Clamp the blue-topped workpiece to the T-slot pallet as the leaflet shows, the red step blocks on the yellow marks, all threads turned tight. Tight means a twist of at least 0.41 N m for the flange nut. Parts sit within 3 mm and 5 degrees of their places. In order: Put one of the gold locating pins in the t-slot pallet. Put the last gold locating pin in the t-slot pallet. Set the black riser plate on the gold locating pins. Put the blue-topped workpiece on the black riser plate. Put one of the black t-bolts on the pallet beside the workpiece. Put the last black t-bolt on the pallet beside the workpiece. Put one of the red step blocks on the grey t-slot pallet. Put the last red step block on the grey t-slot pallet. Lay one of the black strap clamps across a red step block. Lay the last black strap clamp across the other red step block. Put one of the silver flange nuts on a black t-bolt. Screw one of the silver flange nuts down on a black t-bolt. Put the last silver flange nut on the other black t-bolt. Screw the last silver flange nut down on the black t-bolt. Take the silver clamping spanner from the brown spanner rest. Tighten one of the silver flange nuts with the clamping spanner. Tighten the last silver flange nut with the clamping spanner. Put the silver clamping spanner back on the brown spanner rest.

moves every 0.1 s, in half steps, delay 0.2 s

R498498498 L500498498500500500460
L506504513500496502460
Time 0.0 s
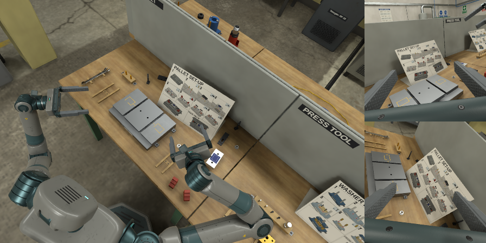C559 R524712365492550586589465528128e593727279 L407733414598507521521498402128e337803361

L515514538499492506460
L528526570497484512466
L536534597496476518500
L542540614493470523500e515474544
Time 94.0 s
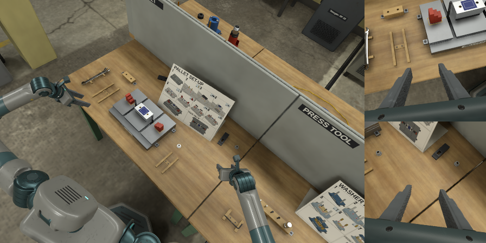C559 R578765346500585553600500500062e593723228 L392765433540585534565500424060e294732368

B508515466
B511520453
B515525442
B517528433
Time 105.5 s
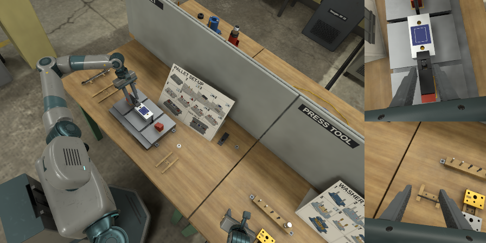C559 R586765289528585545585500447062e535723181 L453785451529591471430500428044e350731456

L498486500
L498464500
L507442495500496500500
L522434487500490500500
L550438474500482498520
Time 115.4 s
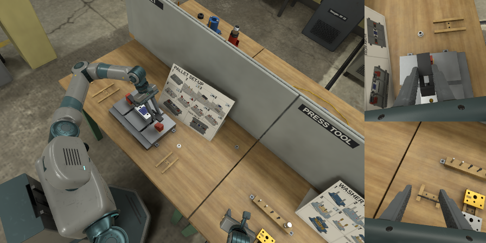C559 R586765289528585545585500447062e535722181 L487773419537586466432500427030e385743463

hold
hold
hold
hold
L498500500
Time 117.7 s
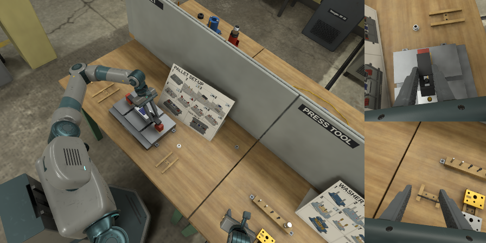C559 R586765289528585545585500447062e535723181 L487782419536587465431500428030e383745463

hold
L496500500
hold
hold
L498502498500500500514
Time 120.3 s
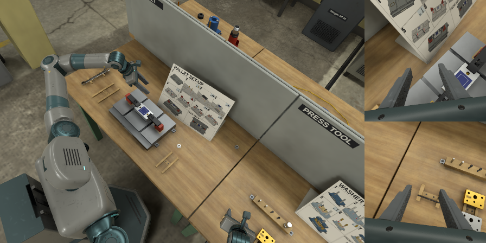C559 R586765289528585545585500447062e535723181 L473765462553585507514500401060e355729458

hold
B499500503
B498499512
B495499525
B492498538
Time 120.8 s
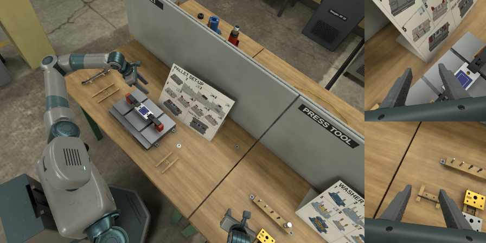C559 R586765293527585546586500449062e536723183 L469765462552585509517500401060e353729457

L496498500 B489497549
B488496559
B486496567
B485496573
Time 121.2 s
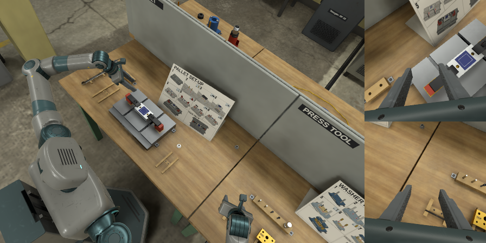C559 R581765316520585549593500463062e548723197 L440765465550585517532500405060e329729444

B484496576
B485495577
B485495576
B485496572
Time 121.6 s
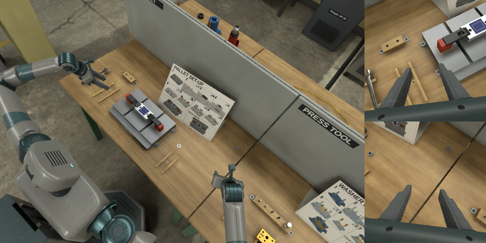C559 R569765348508585553599500485062e563723224 L398765462546585528552500415060e295729417

B486496566
B488497557
B491497547
B493498534
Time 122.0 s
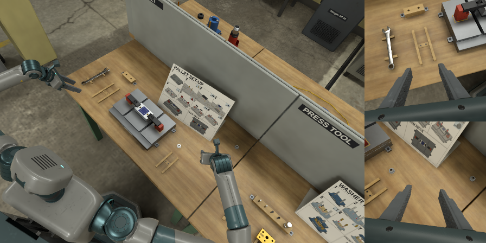C559 R554765371499585553600500503062e571723251 L364765452540585536567500426060e270729387

B496499521
B498500509
hold
hold
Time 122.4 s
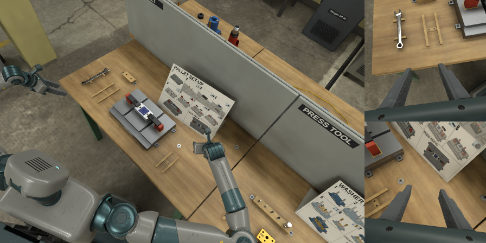C559 R549765377496585553600500508062e572723261 L355765448538585538571500429060e263729375

hold
R502500498500498500494
R522508505496490500500
R549518512490476499500
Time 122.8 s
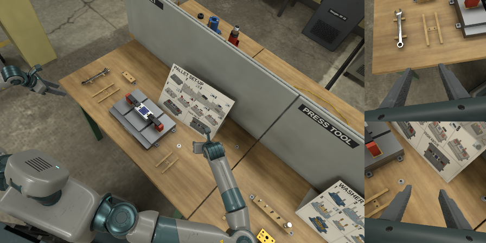C559 R549765377496585553600500509056e572723260 L355765448538585538571500429060e263729375

R578530522484460496500
R598538526479446493500
R606544525477436491500
R606544523475430489500
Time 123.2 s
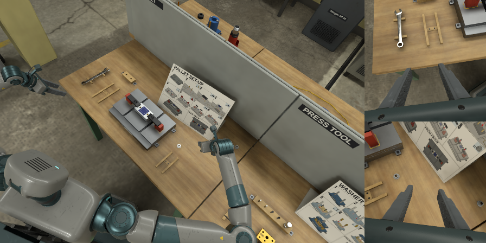C559 R562770381486590542595500532056e573724267 L355765448538585538571500429060e263729375

R604544523476428485500
R602544523478428481500
R600546520478428479500
R600548520481430475500
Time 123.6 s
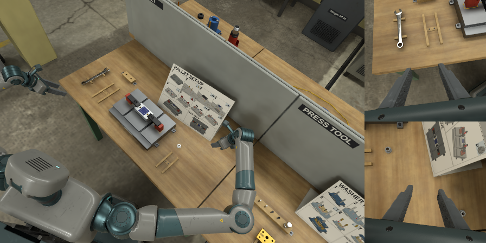C559 R578777385479595524576500565056e573726286 L356765448538585538571500429060e263729375

R602552521483430474500
R604558523485430472500
R606564523488430470500
R602568525492434471500
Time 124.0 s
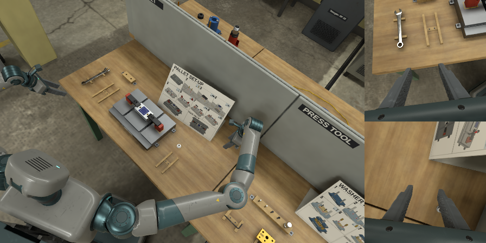C559 R595786389485599507544500590056e569727307 L356765448538585538571500429060e263729375

R586564521495446475500
R567554514496460479500
R541534507
R520516502499490490500
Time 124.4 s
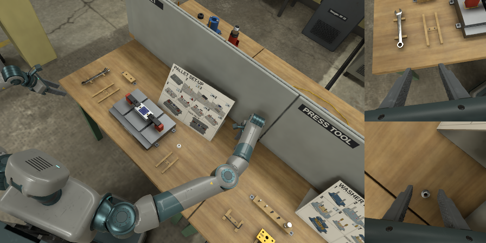C559 R611799393497600500509500600056e563729323 L356765448538585538571500429060e263729375

hold
hold
hold
hold
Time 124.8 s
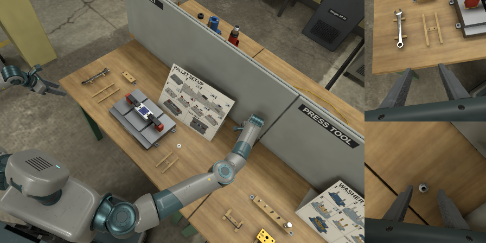C559 R613800394500600500507500600056e562730325 L355765448538585538571500429060e263729375

hold
hold
R498498500
hold
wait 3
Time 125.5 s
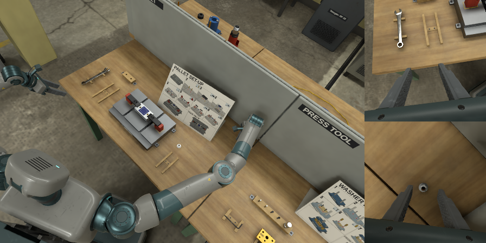C559 R613800394500600500507500600056e562730325 L355765448538585538571500429060e263729375

R499506494500514502479
R499516490502528502500
R499530488502530502500
R499538490500524500500
R499530494500514500500
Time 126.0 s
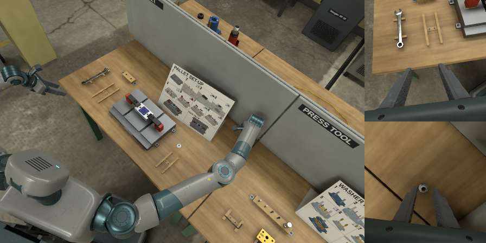C559 R613802393500600500518500598035e563731324 L355765448538585538571500429060e263729375

hold
hold
R498498498500500500465
hold
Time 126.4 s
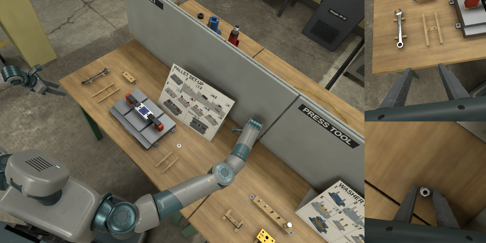C559 R613807393499600500524500597035e562733324 L355765448538585538571500429060e263729375

hold
hold
hold
hold
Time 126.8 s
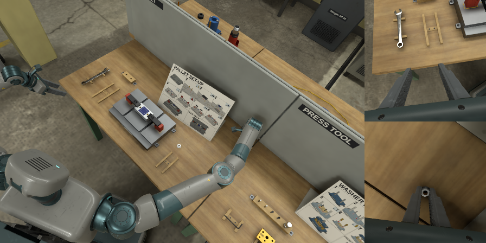C559 R613807393499600500524500597016e562733324 L355765448538585538571500429060e263729375

R496470498500494500500
R488442499500486500500
R465414506500472500500
R436406512500458500500
R409408521500450500500e513458473
R390420525500446502500
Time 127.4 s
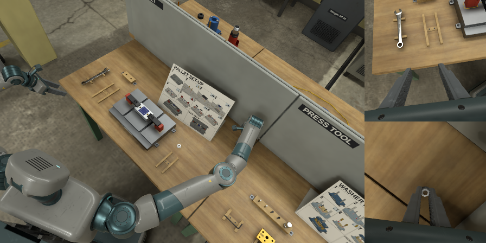C559 R610797393500600500514500599016e565728320 L356765448538585538571500429060e263729375

R378434527500446502500
R372444529500448502500
R369452532500448502500
R367456532500448502500
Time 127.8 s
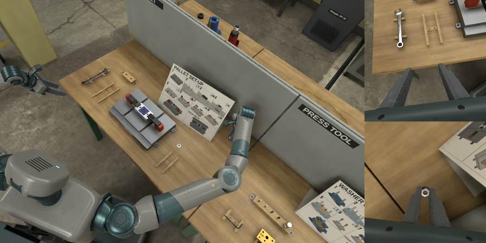C559 R592784398501600500483500599016e566723316 L355765448538585538571500429060e263729375

R365462534500448502500
R365466534500450502500
R365468534500450502500
R365472532500452502500
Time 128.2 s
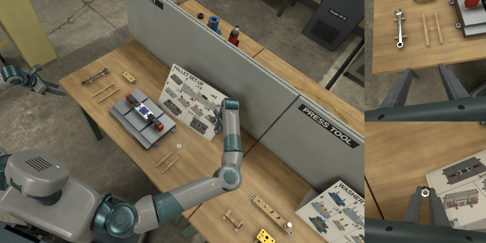C559 R570777404501600500455500589016e565721320 L355765448538585538571500429060e263729375

R365474532500450502500
R365478532500450502500e469486559
R365480534500450500500
R363484534500450500500
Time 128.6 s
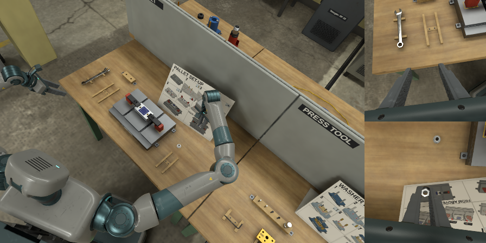C559 R544772410500600500428500570016e561719328 L355765448538585538571500429060e263729375

R363484534500450500500
R365486532500450502500
R365488532500448502500
R365492532500448502500
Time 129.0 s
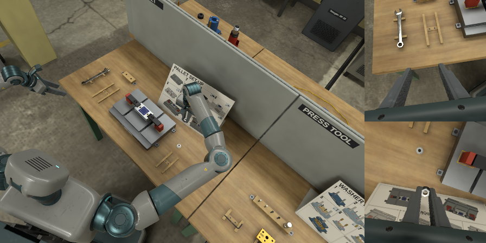C559 R524770416501600500413501549016e554717339 L355765448538585538571500429060e263729375

R365496532500444500500
R365500532500442500500
R371508531500438500500
R384516528502438502500
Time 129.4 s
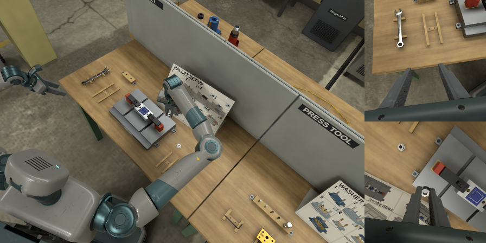C559 R498769422501600500401501515016e543716352 L355765448538585538571500429060e263729375

R419528518502450502500
R455534509502466502500
R484526502
R496514498500492500500
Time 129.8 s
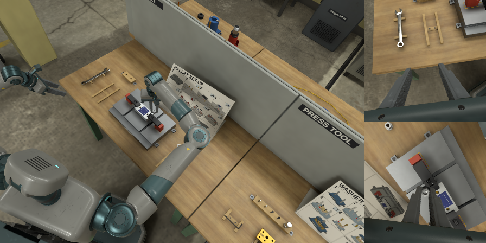C559 R483772426500600500401500486016e534719360 L355765448538585538571500429060e263729375

hold
hold
hold
hold
